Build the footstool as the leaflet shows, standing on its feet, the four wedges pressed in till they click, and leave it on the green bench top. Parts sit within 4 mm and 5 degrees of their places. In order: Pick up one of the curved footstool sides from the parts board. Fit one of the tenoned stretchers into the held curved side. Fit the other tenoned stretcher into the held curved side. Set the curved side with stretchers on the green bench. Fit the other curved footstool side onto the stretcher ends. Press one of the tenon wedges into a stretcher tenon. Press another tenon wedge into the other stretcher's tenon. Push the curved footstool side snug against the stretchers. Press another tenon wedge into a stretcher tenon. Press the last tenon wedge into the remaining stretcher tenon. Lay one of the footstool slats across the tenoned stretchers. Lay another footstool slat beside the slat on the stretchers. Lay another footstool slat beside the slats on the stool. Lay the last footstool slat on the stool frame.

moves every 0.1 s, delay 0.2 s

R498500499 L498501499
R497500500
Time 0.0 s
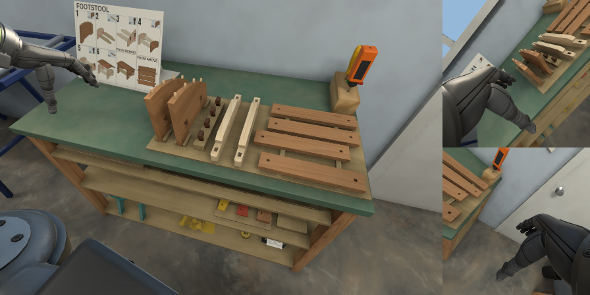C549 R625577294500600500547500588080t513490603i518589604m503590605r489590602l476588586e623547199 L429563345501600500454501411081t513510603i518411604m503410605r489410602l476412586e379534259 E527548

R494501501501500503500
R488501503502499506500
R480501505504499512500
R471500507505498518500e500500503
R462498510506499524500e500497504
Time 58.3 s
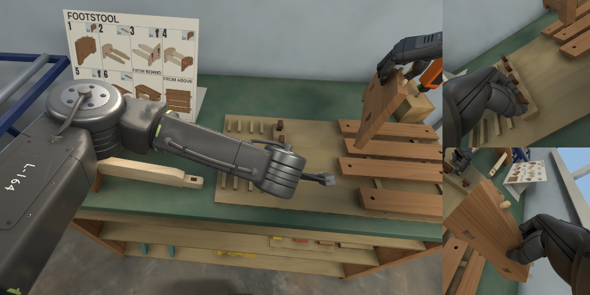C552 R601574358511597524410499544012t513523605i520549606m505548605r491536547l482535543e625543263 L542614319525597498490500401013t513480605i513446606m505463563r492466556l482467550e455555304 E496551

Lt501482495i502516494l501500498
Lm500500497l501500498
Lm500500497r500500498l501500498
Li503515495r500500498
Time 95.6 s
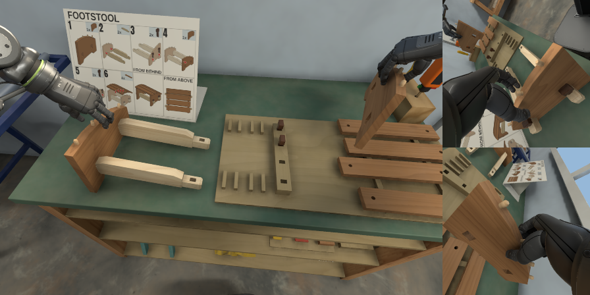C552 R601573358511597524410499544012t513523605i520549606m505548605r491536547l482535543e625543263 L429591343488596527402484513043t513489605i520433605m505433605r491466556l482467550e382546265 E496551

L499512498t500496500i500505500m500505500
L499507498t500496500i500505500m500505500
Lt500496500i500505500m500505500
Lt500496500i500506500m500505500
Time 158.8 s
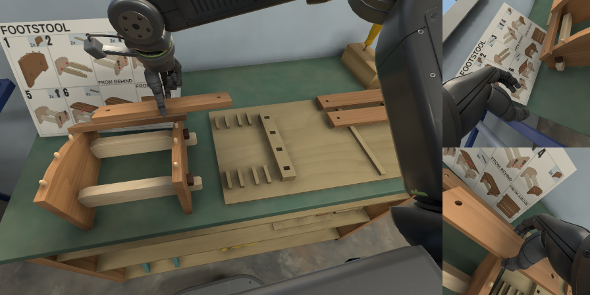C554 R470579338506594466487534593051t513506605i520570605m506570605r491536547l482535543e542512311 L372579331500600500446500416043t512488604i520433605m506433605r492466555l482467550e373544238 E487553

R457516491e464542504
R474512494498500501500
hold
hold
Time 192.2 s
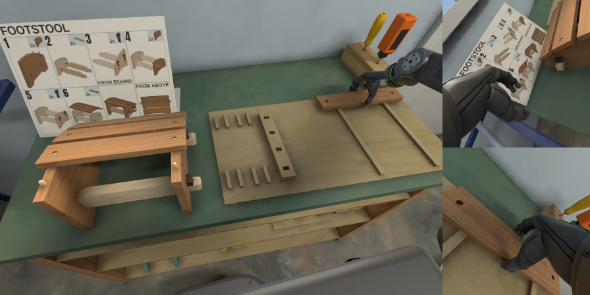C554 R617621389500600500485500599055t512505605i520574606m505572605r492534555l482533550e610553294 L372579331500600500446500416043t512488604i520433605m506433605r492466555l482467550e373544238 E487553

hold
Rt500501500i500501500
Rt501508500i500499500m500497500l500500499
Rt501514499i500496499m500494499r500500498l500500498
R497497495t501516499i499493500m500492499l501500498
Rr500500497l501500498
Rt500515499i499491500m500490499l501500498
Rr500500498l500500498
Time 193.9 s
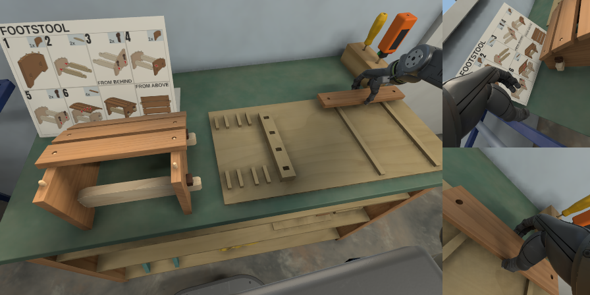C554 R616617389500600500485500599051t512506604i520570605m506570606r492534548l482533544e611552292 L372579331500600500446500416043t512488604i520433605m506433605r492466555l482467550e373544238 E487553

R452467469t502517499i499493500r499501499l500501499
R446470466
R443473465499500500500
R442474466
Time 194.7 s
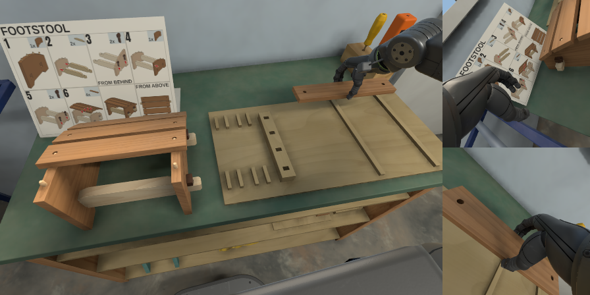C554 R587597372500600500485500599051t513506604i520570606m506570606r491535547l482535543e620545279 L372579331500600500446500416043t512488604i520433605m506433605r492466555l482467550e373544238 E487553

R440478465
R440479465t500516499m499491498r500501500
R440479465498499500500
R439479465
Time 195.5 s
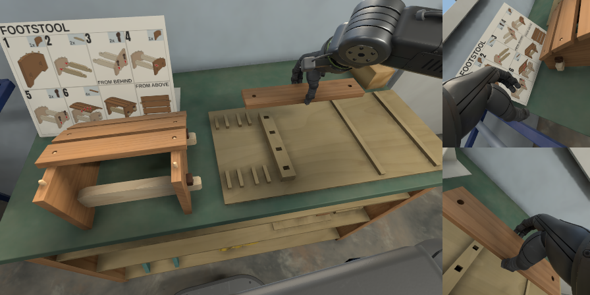C554 R548582351501600498485502599051t513506605i520570606m505570605r491536547l482535543e615537285 L372579331500600500446500416043t512488604i520433605m506433605r492466555l482467550e373544239 E487553

R438484465t499517498i500493499e461465528
R438485466498499500500e455458524
R438485466e448454520
R438486465e444452514
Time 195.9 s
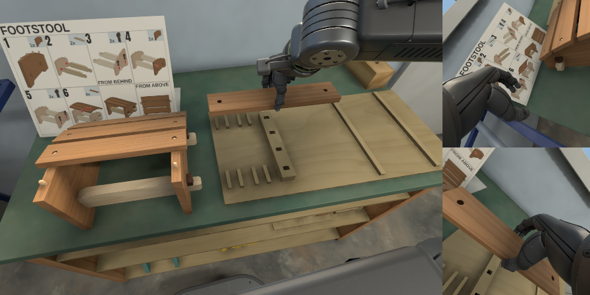C554 R528577341501600497486503599051t512506604i520570605m505570605r491536547l482535543e605526294 L372579331500600500446500416043t512488604i520433605m506433605r492466555l482467550e373544238 E487553

R438488465e441458511
R438490465499500501500e439462507
R437492466e437467503
R437493466e437475502
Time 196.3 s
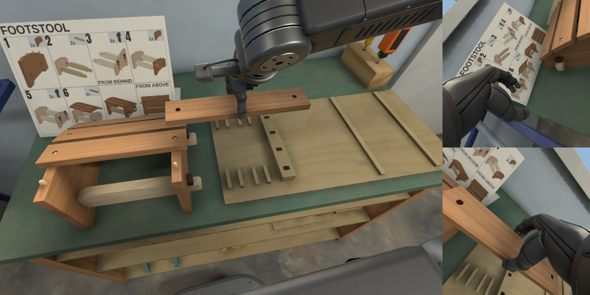C554 R508572330501600496485504599051t511506604i520570605m505570605r491536547l482535543e586509300 L372579331500600500446500416043t512488604i520433605m506433605r492466555l482467550e373544238 E487553

R437496465499500500500e439488506
R437498465
R437502465498500500500
R437505465t502517499
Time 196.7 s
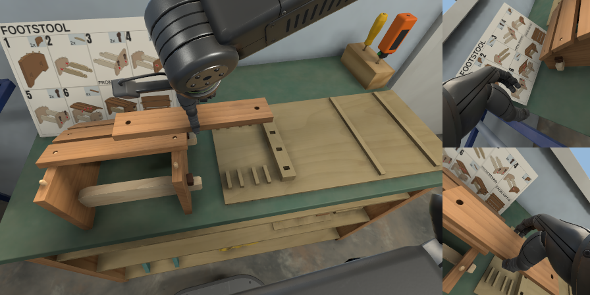C554 R488570320501600495486505599051t511506604i520570605m505570605r491536547l482535543e563498300 L372579331500600500446500416043t512488604i520433605m506433605r492466555l482467550e373544239 E487553

R438509465
R439513464
R445515467e449520502
R454515473499500501500e460523504
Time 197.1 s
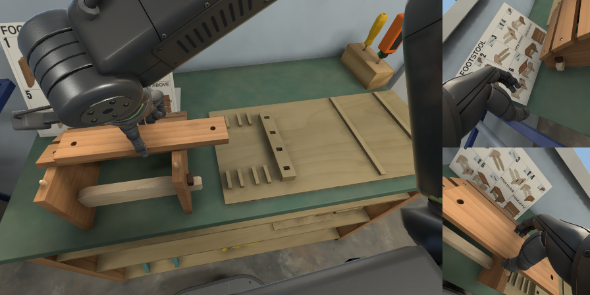C554 R468572309502600494486506599051t512506604i520570605m505570605r491536547l482535543e540497300 L372579331500600500446500416043t512488604i520433605m506433605r492466555l482467550e373544238 E487553

R468512481e475520506
R482507489
hold
hold
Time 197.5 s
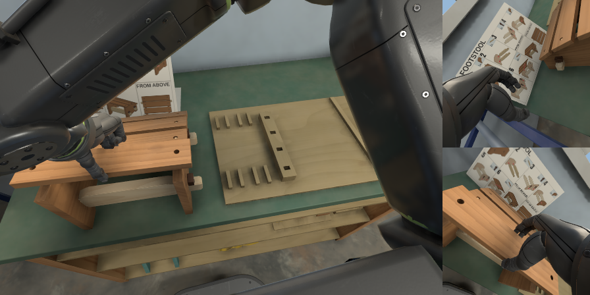C554 R454576301502600493486507599051t512506604i520570605m505570605r491536547l482535543e524503299 L373579331500600500446500416043t512488604i520433605m506433605r492466555l482467550e374544239 E487553

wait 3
R499501499
hold
R499501499
hold
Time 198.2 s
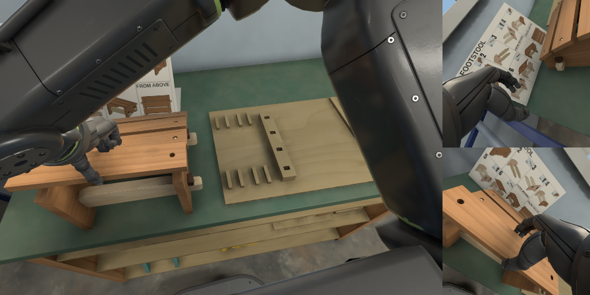C554 R453577300501600493486507599051t512506604i520570605m505570605r491536547l482535543e522504299 L373579331500600500446500416043t512488604i520433605m506433605r492466555l482467550e374544239 E487553

hold
R499504499
R499507499501499499500t500517499m501491498e505511511
R499509499e504515514
R499509499501499499500e504517515
R499507499
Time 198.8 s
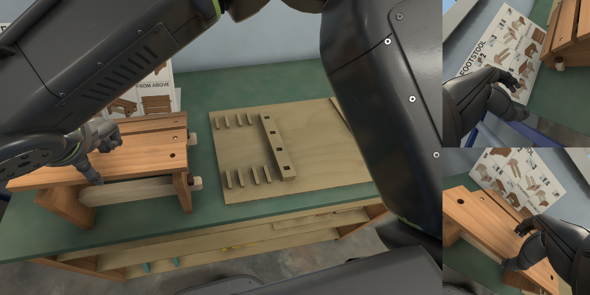C554 R453578301501600493485507599051t512506604i520570605m505570605r491536547l482535543e521505299 L373579331500600500446500416043t512488604i520433605m506433605r492466555l482467550e374544239 E487553

R499504499
hold
hold
R500500499500500499500
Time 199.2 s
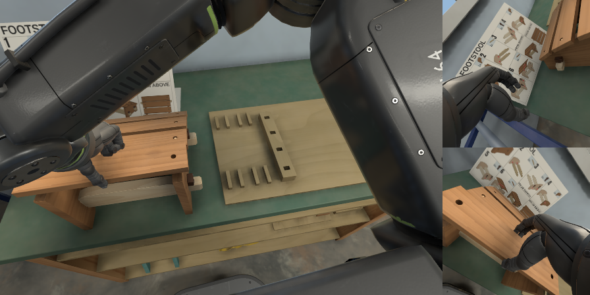C554 R453580301502600494485506599051t512506605i520570605m506570605r491536547l482535543e521508302 L373579331500600500446500416043t512488604i520433605m506433605r492466555l482467550e374544238 E487553

R500501499500501499500
hold
R499501498500502500500
hold
hold
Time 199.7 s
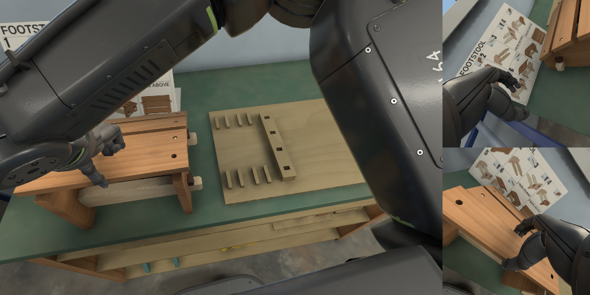C554 R453580301503600494485506599051t512506605i520570605m506570605r491536547l482535543e521508302 L373579331500600500446500416043t512488604i520433605m506433605r492466555l482467550e374544239 E487553

hold
R499501498
R499502498
R499504498
R499505498
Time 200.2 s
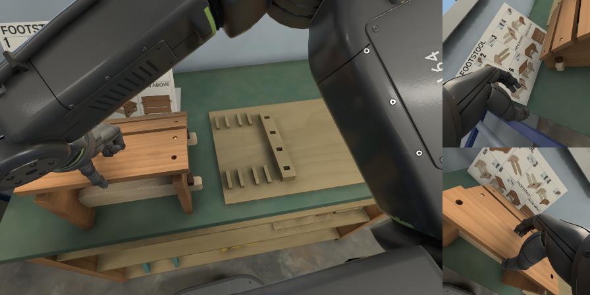C554 R453580301503600494487506599051t512506605i520570605m506570605r491536547l482535543e520508302 L373579331500600500446500416043t512488604i520433605m506433605r492466555l482467550e374544239 E487553

R500505498499500500500t502517499m499491498
R500505498
R499505499
R499504499
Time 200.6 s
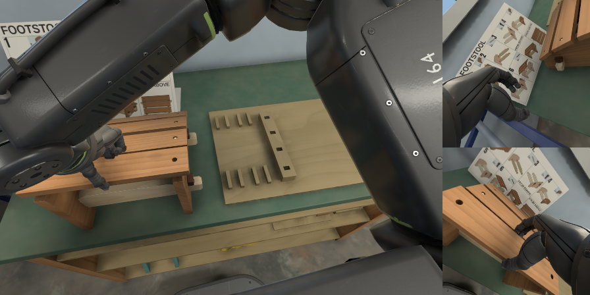C554 R453582301503600493487507599051t512506605i520570605m506570605r491536547l482535543e520509302 L373579331500600500446500416043t512488604i520433605m506433605r492466555l482467550e374544239 E487553

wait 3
Rt501509500i500497500m500496499
R499499499t500501500i500500501m500500501
R499494499t500499500i500501500m500501500
R499487500t500499500i500501500m500502500
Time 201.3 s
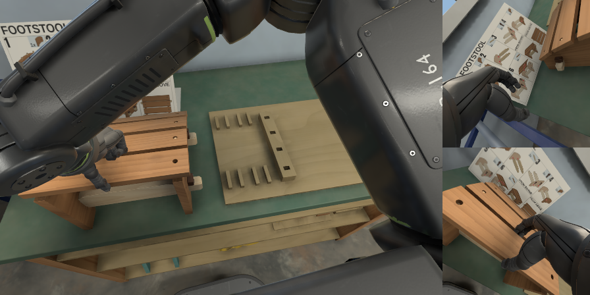C554 R453583301503600493486507599051t512506605i520570605m505570605r491536547l482535543e520510302 L373579331500600500446500416043t512488604i520433605m506433605r492466555l482467550e374544239 E487553

R502477503499500499500t500498500i500502499m500502499
R508471506498500499500t500496500i500505500m500505500r500499501l500500501e525488504
R523475513496500499500t500497500i500506500m500506500r500498503l501498502e539483505
R538482518494500499500m500504500r500499505l500499503e552476501
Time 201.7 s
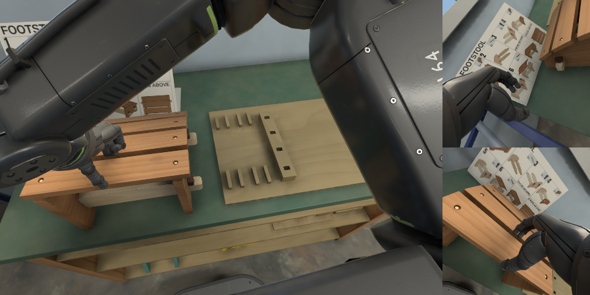C554 R453579301503600493487508599055t512504605i520572605m505572605r491536547l482535543e521508302 L373579331500600500446500416043t512488604i520433605m506433605r492466555l482467550e374544239 E487553

R550486517r500499504l501498504e558469493
R555486511l500499505e561469487
R556482503502500500500r500500502e561473484
R554480496505501500500r500500502e558474477
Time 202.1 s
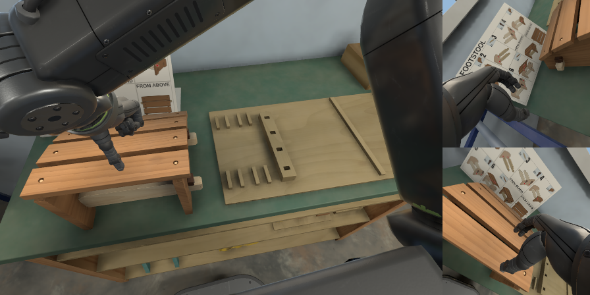C554 R464572306504599488487513598063t512501605i520577605m506577605r492534552l482533546e534500300 L373579331500600500446500416043t512488604i520433605m506433605r492466555l482467550e374544238 E487553

R546481493506500500500e551480478
R535484493r500500502e542488484
R521490495502500499500e529497494
hold
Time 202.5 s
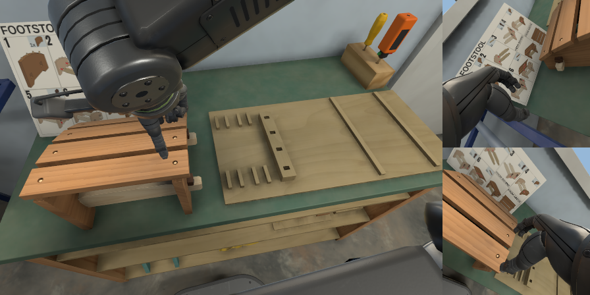C554 R482566307502600491487509599064t512501605i520578605m506577605r492534554l482532550e552489292 L372579331500600500446500416043t512488604i520433605m506433605r492466555l482467550e373544239 E487553

hold
hold
R499500498
hold
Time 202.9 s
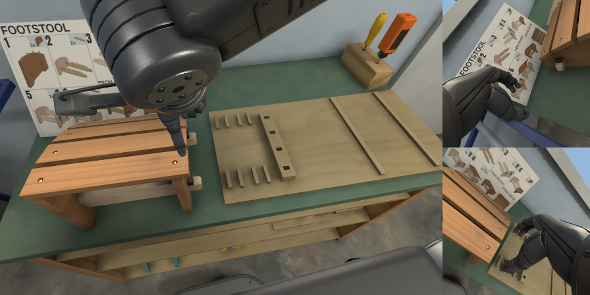C554 R487563306503600493487507599064t512501605i520578605m506577605r492534555l482532550e557487289 L372579331500600500446500416043t512488604i520433605m506433605r492466555l482467550e373544239 E487553

hold
hold
hold
hold
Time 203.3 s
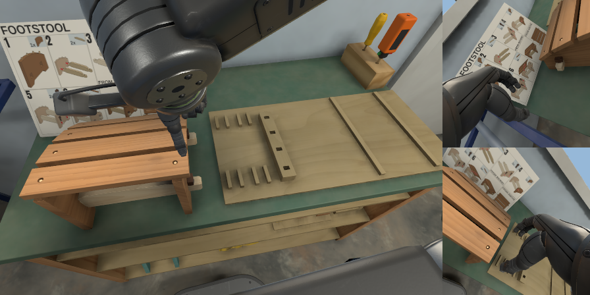C554 R487563306503600493487507599064t512501605i520578605m506577605r492534555l482532550e557487289 L372579331500600500446500416043t512488604i520433605m506433605r492466555l482467550e373544239 E487553

hold
hold
hold
hold
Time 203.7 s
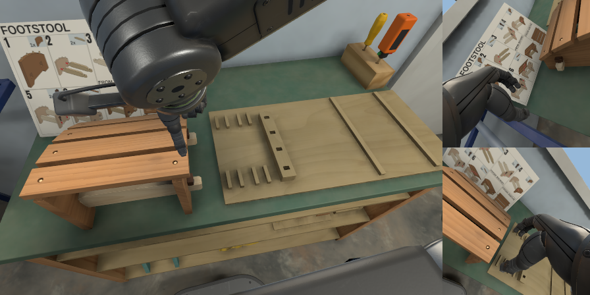C554 R487563306503600493487507599064t512501605i520578605m506577605r492534555l482532550e557487289 L372579331500600500446500416043t512488604i520433605m506433605r492466555l482467550e373544239 E487553

done
